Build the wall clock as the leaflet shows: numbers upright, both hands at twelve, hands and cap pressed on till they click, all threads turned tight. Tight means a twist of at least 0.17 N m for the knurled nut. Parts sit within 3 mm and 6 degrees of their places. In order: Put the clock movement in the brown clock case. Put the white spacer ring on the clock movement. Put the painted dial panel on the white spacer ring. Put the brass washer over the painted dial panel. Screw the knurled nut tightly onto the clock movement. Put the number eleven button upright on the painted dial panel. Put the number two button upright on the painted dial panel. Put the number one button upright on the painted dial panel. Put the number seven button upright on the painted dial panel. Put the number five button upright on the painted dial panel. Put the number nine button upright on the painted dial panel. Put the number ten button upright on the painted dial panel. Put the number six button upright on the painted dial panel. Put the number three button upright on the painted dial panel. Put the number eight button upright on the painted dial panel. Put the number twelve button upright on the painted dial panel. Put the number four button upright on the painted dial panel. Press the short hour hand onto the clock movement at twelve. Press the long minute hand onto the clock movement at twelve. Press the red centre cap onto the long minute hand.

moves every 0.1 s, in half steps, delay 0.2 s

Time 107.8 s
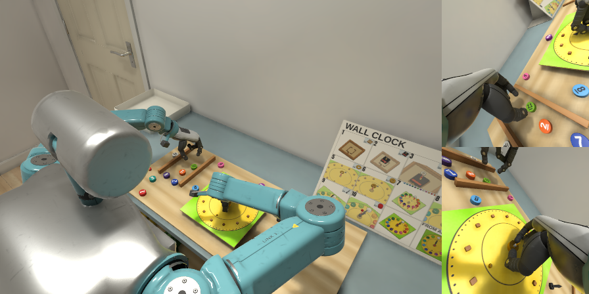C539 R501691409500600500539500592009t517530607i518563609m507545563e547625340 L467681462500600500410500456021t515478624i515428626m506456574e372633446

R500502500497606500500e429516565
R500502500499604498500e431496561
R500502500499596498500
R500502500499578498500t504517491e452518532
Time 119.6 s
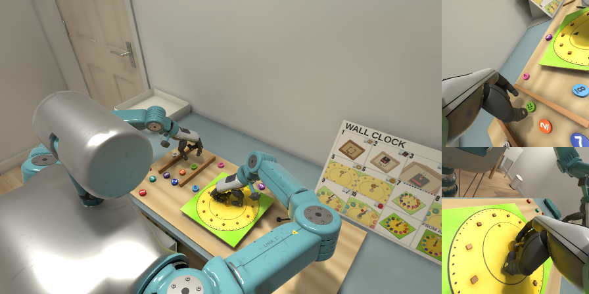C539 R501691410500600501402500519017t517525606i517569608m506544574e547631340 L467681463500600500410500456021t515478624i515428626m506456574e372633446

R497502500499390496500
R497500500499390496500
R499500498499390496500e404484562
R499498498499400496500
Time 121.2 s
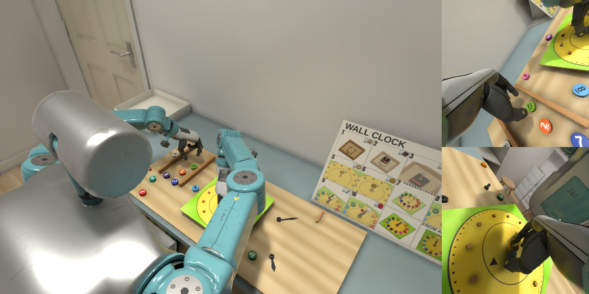C539 R500691409501600500471500404011t518529607i517565608m506544574e513630367 L467681462500600500410500456021t515478624i515428626m506456574e372633446

R502502503501602502500t501517492i503483490
R504500502503606500500t502516493i502485492m500500497
R504500502501606502500t503517492i503483491m500500497e592508429
R503500500501606502500m500500497
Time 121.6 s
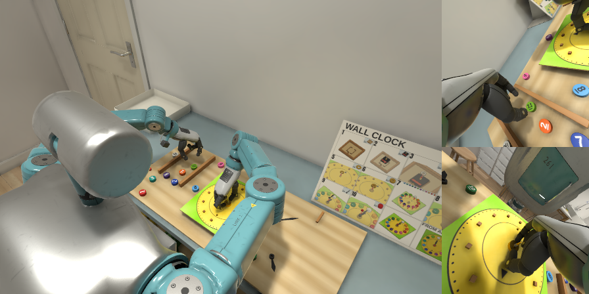C539 R500691410501600500422501438009t516529606i518563607m506544571e523632362 L467681462500600500410500456021t515478624i515428626m506456574e372633446

R503502500501606502500m500500497
R504502499501604502500t505517492m500500497e570490421
R503502498501602502500
R502502499501598502500i496483490m500500497e543460441
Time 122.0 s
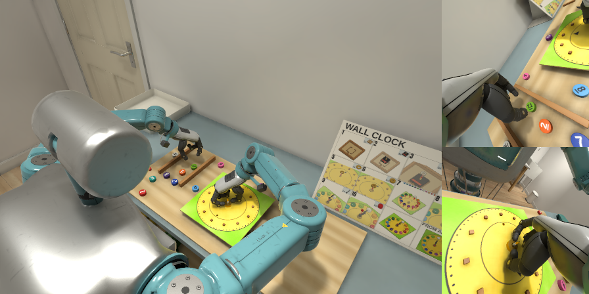C539 R501691410502600500401502510008t515530606i526562608m506544567e542633346 L467681462500600500410500456021t515478624i515428626m506456574e372633446

R500502497501586502500
R500502497501572502500e514446482
R499504498501564502500t504517490i504483490m500501498
R499504498501562502500e498456501
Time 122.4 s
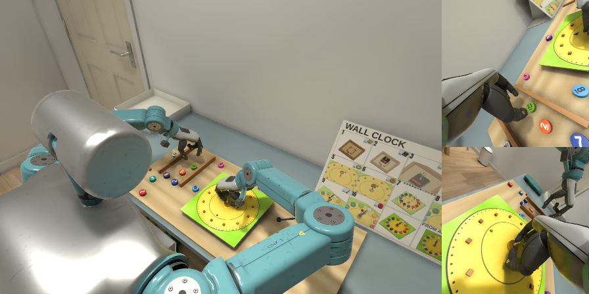C539 R502691410502600499429501570008t517530607i517563608m506544564e551625334 L467681462500600500410501456021t515478624i515428626m506456574e372633446

R498504497500562500500
R496504498500564500500
R497504500502570499500
R497502500502584499500
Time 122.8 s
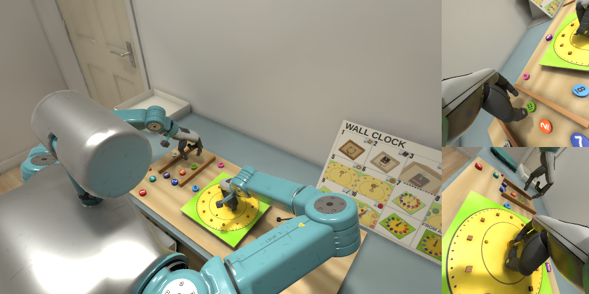C539 R502691409501600499467501595009t517530607i518563608m506545563e551616333 L467681462500600500410500456021t515478624i515428626m506456574e372633446

R498502501502598499500e475536542
R498502501502604499500
R497502500502606499500e448528570
R498502501502606499500
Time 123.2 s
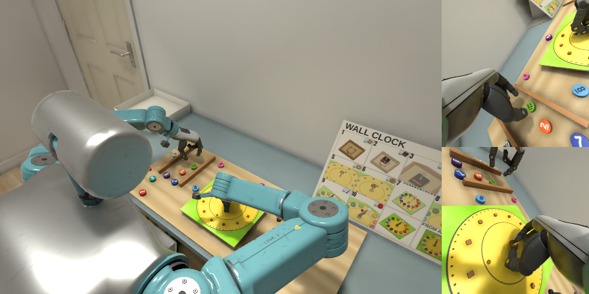C539 R502691409500600500530500595009t517530607i518563608m506545563e549623337 L467681462500600500410500456021t515478624i515428626m506456574e372633446

R497502502500606497500
R497502502499606498500e427516566
R500502503499604498500e430496559
R500502503500594497500
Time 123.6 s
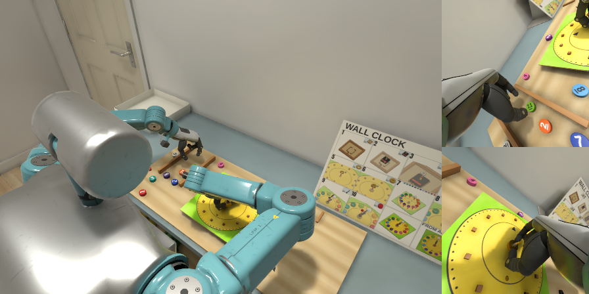C539 R501691408500600500588500547009t517530606i518563608m506545563e538630351 L467681462500600500410500456021t515478624i515428626m506456574e372633446

R501502504500578497500e450520531
R502502503499546498500
hold
hold
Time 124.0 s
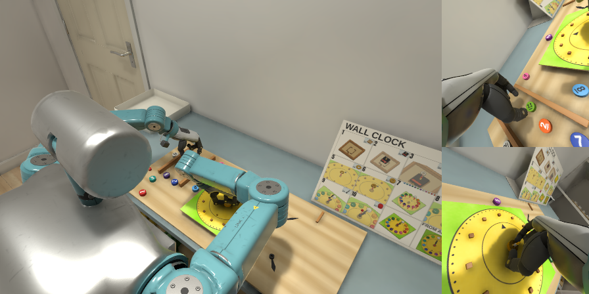C539 R500691408501600500599499487009t516530606i518563608m506545563e526632360 L467681462500600500410500456021t515478624i515428626m506456574e372633446

R501500502500500500500
hold
hold
hold
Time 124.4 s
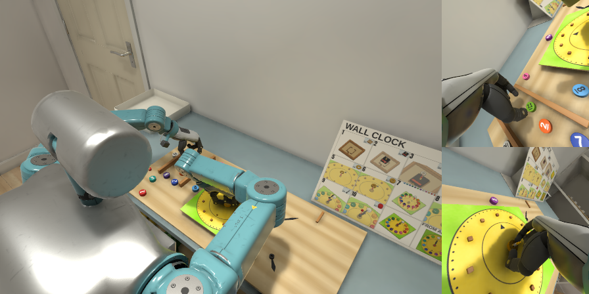C539 R500691408501600501599499485009t516530606i518563608m506545563e524633361 L467681462500600500410500456021t515478624i515428626m506456574e372633446

R500500500500500500500
hold
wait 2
R502502503498496501500t505515492i503484491
R504502505497490500500t502507497i501492497e504484499
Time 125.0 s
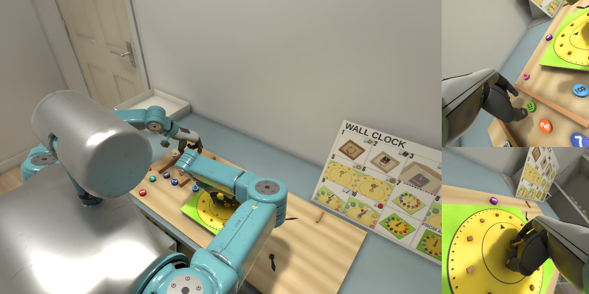C539 R500691408501600501599499485009t516530606i518563608m506545563e525633361 L467681462500600500410500456021t515478624i515428626m506456574e372633446

R504502505499468498500t499500500i499500500
R505502506500442500500t499499500i499501500
R506502505498416501500t500498500i500502500e551468468
R507502502497400500500t500497500i500502500e560462456
